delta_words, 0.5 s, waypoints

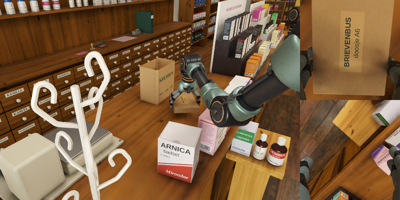R 680 362 1050, 0 100 0, -98 0 -19, 126, tips 0 -75 146, 12 74 147, -12 74 147. L 164 517 931, -2 97 25, 100 0 5, 115, tips 0 68 146, 12 -64 147, -12 -64 147. Camera 584, 0 47 88, 100 1 0

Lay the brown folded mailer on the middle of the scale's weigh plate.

R right 0 tipaway 0 L left 135 up 17 near 90 tipnear 1 ccw 15 close 14t500492502i500507502m500505501
